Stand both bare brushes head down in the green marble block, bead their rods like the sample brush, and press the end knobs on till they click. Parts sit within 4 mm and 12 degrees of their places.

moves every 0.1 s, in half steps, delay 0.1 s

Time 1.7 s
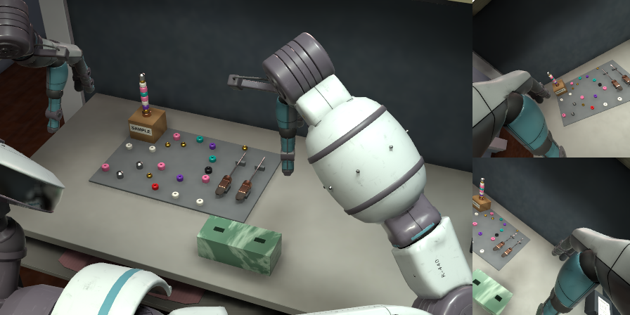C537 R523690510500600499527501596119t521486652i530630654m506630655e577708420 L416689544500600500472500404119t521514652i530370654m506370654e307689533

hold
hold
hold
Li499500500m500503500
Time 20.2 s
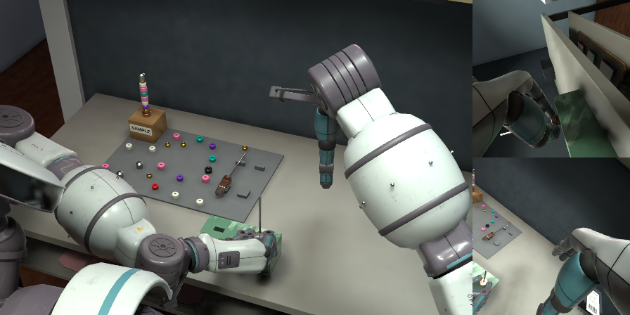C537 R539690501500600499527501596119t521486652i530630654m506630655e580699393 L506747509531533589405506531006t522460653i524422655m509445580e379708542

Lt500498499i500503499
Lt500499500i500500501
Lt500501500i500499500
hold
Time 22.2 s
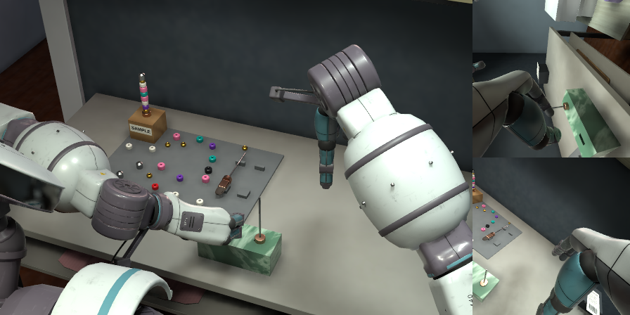C537 R539690501500600499527501596119t521486652i530630654m506630655e580699393 L487732508524565572405501531013t521465654i523418655m509446593e357691544

L494494563463502515500
L498498564463502515500
L501502566463500515500
L503504570463500515500
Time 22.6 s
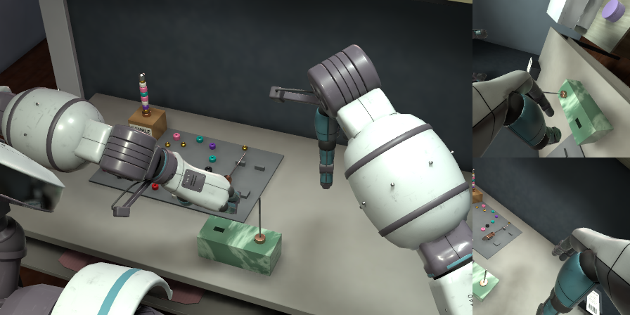C537 R539690501500600499527501596119t521486652i530630654m506630655e580699393 L486733520516583553405497532013t521466654i523418655m509446593e348686544

L505506576463502515500
L507510581463502515500
L510514587464500517500e520510502
L511516589464500517500e534516503
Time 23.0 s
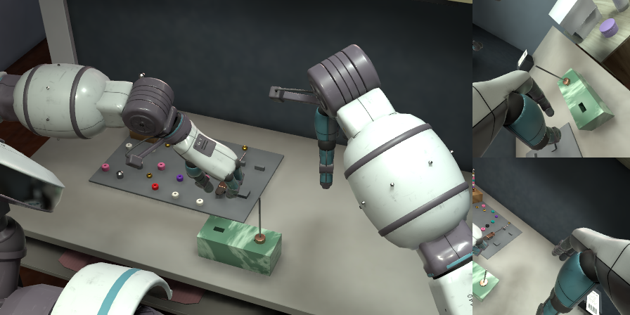C537 R539690501500600499527501596119t521486652i530630654m506630655e580699393 L487735535505596529406495534013t521466654i523418655m509446593e349687544

L512516586466500516500e543522504
L512518582466500516500e551530503
L510518578466500516500e559528502
L510518572466502516500e569524500
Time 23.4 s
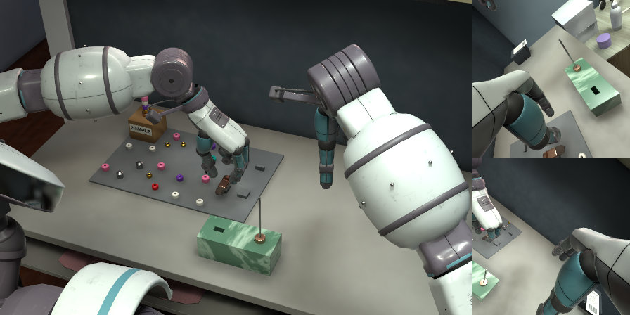C537 R539690501500600499527501596119t521486652i530630654m506630655e580699393 L489739551494600504407493537013t521465654i523418655m509446593e359693544

L510520565466502516500e576522497
L510518561466500516500e584518494
L509524563471500514500e587516490
L510532572480500510500
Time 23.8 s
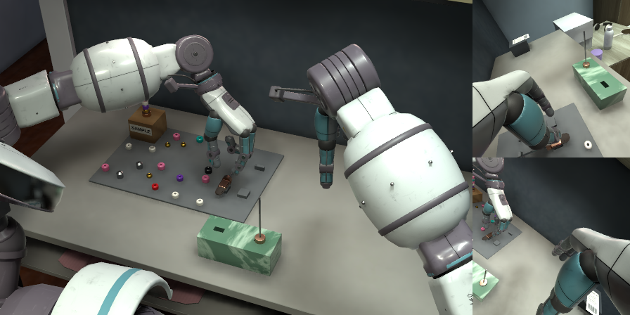C537 R539690501500600499527501596119t521486652i530630654m506630655e580699393 L491743564483596479408493540013t521465654i523418655m509446593e376697543

L508538566490500506500
L503542544
L501532523
L500516511
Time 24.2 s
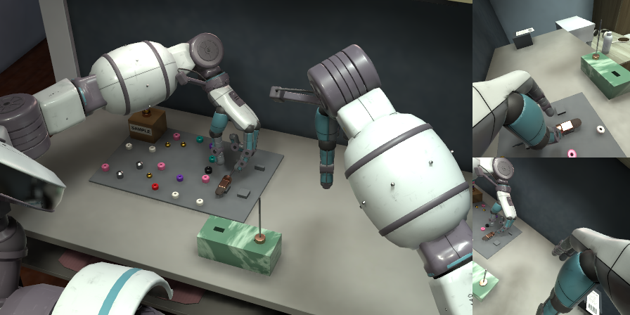C537 R539691501500600499527501596119t521486652i530630654m506630655e580699393 L492750574481594473409493540013t521465654i523418655m509446593e387701540

hold
hold
hold
L495512489501500502500
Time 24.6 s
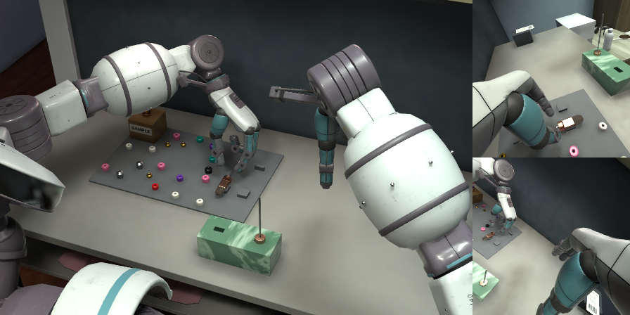C537 R539690501500600499527501596119t521486652i530630654m506630655e580699393 L492751574480595475409492540013t521465654i523418655m509446593e388701540

L492524482
L493528483
L497526493e487508501
L500524496
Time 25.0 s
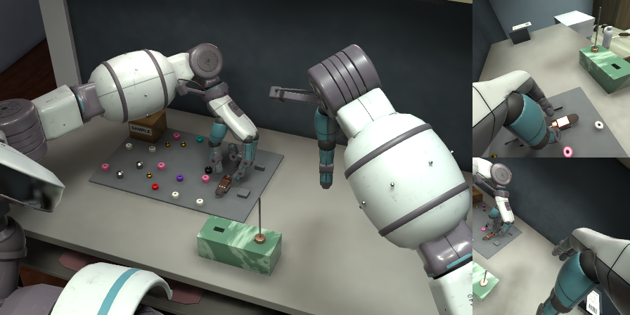C537 R539690501500600499527501596119t521486652i530630654m506630655e580699393 L491756571480595475409491540013t521465654i523418655m509446593e384704541

L499522498
hold
L501504502
hold
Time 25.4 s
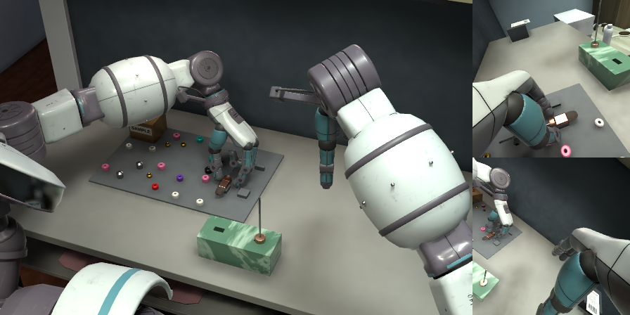C537 R539690501500600499527501596119t521486652i530630654m506630655e580699393 L491759571480595475409491540013t521465654i523418655m509446593e384705541

L500500500t500495500i501505500
Lt500493500i501507500
Li501507500
Lt500498499i500503499
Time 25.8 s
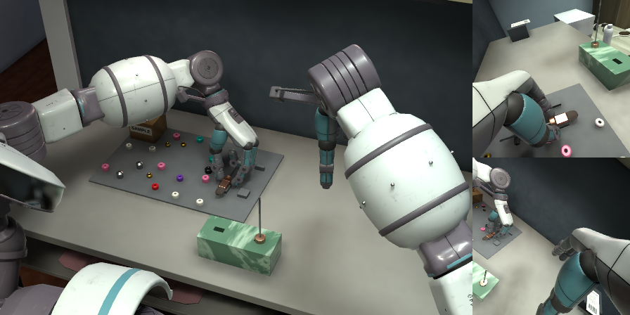C537 R539690501500600499527501596119t521486652i530630654m506630655e580699393 L491759571480595475409491540007t522461654i524423656m509446593e384705541

Lt500494498i500507498m500500499
Lt501488496i502512496m500501496
Lt501484495i502515495
Lt502485496m500500496
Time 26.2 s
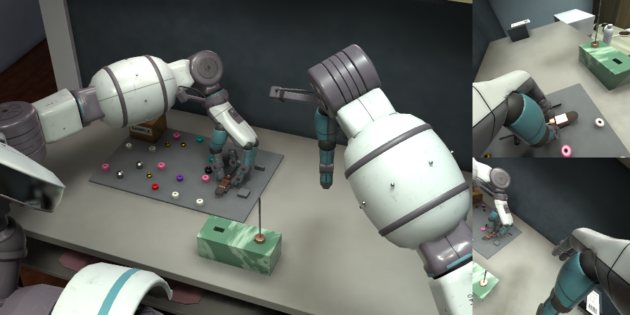C537 R539690501500600499527501596119t521486652i530630654m506630655e580699393 L491759571480595475409491540005t521460653i524424655m509446590e384705541

Lm500500496
Lm500500496
Lm500500496
hold
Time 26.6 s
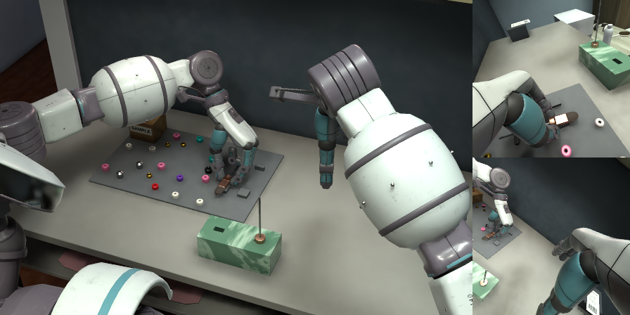C537 R539690501500600499527501596119t521486652i530630654m506630655e580699393 L491759571480595475409491540005t521461653i524425655m509446585e384705541

Lm500500496
L500486500
L500464500m500500496
L501442497504500498500
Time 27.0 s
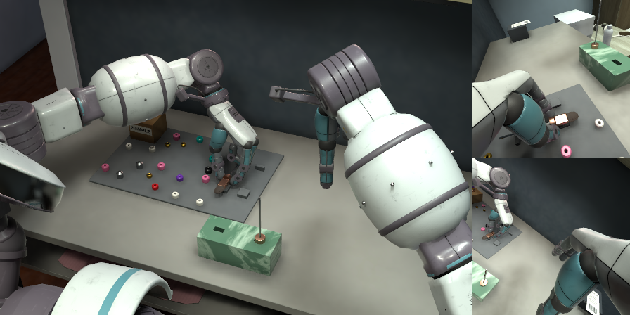C537 R539691501500600499527501596119t521486652i530630654m506630655e580699393 L491756571480595475409491540005t521461653i524425655m509446581e384704541

L500430496508500499500m500499498e485458506
L499426492516500496500e469452508
L498428490525502492500e452452509
L496436480532502489500e435456510
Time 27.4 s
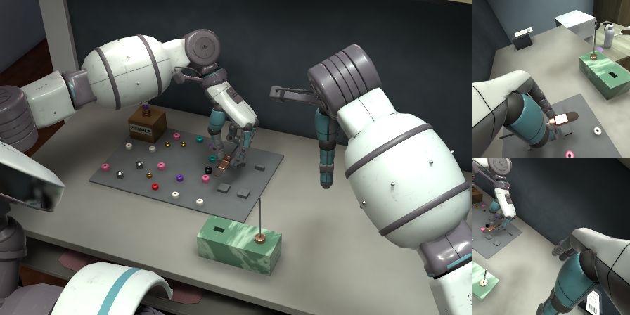C537 R539691501500600499527501596119t521486652i530630654m506630655e580699393 L491741570483597486409490539005t521461653i524425655m509445579e378695543

L495440472536502487500e432456508
L494452459536502487500e426460504
L496466448535502486500e434464503
L497480441535502486500
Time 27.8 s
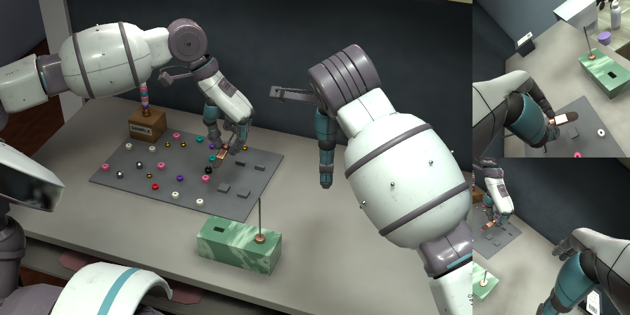C537 R539691501500600499527501596119t521486652i530630654m506630655e580699393 L490731563492599512408488537005t521461653i524425655m509445579e363686544

L497488445536502487500
L496496448536502487500
L496498448536502487500
L495502441536504487500
